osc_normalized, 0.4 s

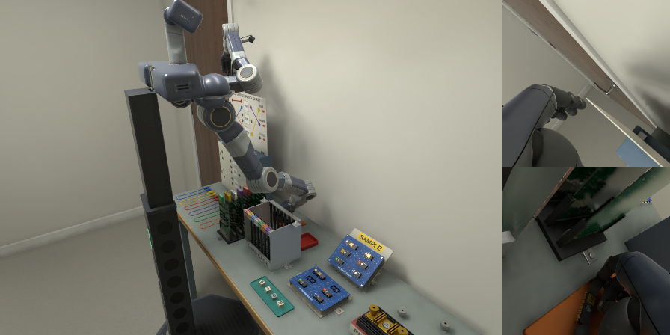R 420 -50 4, 7 8 -99, -55 83 3, 23, tips 16 20 106, 17 72 107, 6 44 74, -10 40 66, -21 39 60. L 392 382 645, 0 0 -100, -25 -97 0, 96, tips 15 12 123, 21 -106 124, 4 -106 125, -13 -107 122, -28 -104 102. Base. Camera -237 -1166 846, 38 84 -39, 90 -43 -5

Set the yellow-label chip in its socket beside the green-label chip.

[-0.001, 0.001, -0.003, 0.000, 0.000, 0.000, 0.90, 0.004, 0.033, -0.011, 0.013, -0.038, -0.015, 0.000, 0.000, -0.019, 0.001, -0.003, -0.018, 0.004, -0.001, -0.015, -0.001, 0.002, 0.000, 0.000, 0.000, 0.000, -1.00, 0.000, 0.000, 0.000, 0.000, 0.000, 0.000, 0.000, 0.000, 0.000, 0.000, 0.000, 0.000, 0.000, 0.000, 0.000, 0.000, 0.000, 0.000]
